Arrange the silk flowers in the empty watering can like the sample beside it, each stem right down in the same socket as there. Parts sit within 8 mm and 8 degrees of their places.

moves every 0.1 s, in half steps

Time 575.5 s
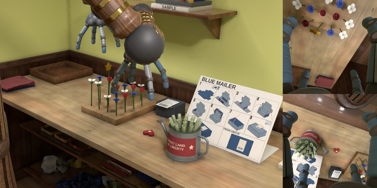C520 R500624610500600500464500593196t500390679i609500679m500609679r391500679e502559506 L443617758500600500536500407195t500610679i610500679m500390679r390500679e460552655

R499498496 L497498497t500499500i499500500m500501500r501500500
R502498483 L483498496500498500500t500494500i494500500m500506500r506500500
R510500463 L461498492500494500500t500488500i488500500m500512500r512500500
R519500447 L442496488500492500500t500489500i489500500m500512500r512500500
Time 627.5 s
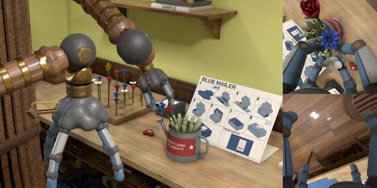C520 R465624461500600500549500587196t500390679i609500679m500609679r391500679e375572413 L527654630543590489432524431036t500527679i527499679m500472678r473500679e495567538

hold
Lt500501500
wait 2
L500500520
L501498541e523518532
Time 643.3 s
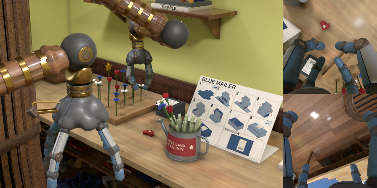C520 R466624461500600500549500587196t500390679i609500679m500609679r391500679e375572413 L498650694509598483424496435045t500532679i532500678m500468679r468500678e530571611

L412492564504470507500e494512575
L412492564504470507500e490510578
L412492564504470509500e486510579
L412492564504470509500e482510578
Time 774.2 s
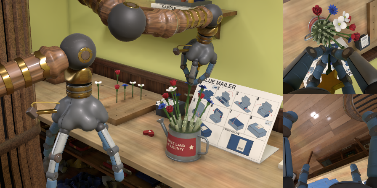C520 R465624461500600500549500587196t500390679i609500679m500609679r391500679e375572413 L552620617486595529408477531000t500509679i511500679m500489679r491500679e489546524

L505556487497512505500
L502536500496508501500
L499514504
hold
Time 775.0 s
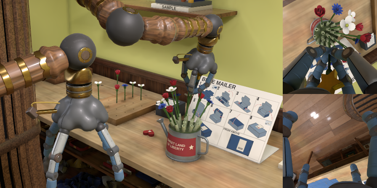C520 R465624461500600500549500587196t500390679i609500679m500609679r391500679e375573413 L553627616486595529410476536000t500509679i511499679m500489679r491500679e488549524

L495508505
L495508503
L498510502
L501514504
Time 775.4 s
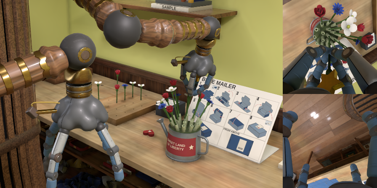C520 R465624461500600500549500587196t500390679i609500679m500609679r391500679e375573413 L552629616488595529410477536000t500509679i511499679m500489679r491500679e486551524

L499512506
L496508509
L492506518
L486504532
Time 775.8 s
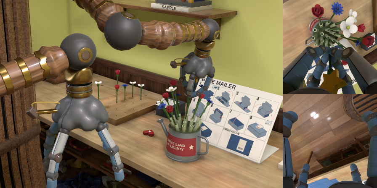C520 R465624461500600500549500587196t500390679i609500679m500609679r391500679e375573413 L551631618488595529409477536000t500509679i511500679m500489679r491500679e486553525

L484506538500502498500
L486512538e513506512
L488516531e513506512
L492516522
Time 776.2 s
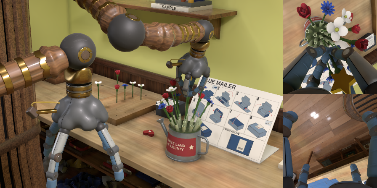C520 R465624461500600500549500587196t500390679i609500679m500609679r391500679e375572413 L548634625489595529410478537001t500509679i510500679m500489679r490499679e489554527

L495514513i489498494r513499492
hold
hold
hold
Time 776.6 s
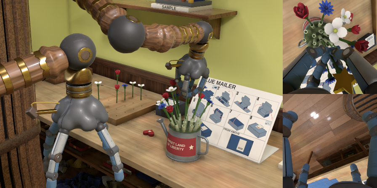C520 R465624461500600500549500587196t500390679i609500679m500609679r391500679e375572413 L548635626489595529410478537000t500509679i510500679m500489679r490500679e489555527

hold
Lt500496497i495499497m500507496r507500496
Lt500501500i499500500m500501500r501500500
Li501500500m500499500r499500500
Lt500501500i502500500m500498500r499499500
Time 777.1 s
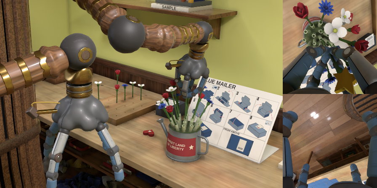C520 R465624461500600500549500587196t500390679i609500679m500609679r391500679e375572413 L548635626489595529410478537004t500511680i512500679m500488679r488500680e489556527

Lt500501499i502500499m500497499r498499499
Lt500502500i503500500m500497500r497500500
Lt500509500i509500500m500491500r491500499
hold
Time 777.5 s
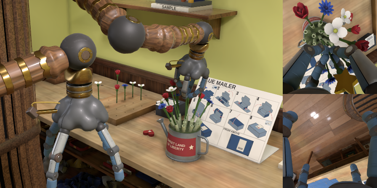C520 R465624461500600500549500587196t500390679i609500679m500609679r391500679e375572413 L548635626489595529410478537015t500517680i517500678m500482678r484500679e489556527

Lt500507499i506500500m500495500
hold
hold
hold
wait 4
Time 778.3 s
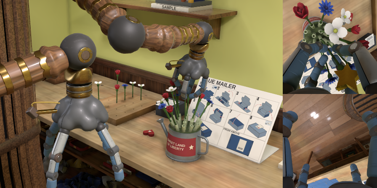C520 R465624461500600500549500587196t500390679i609500679m500609679r391500679e375572413 L548635626489595529410478537023t500521679i521500679m500479679r479500679e489556527

L501502506
hold
hold
hold
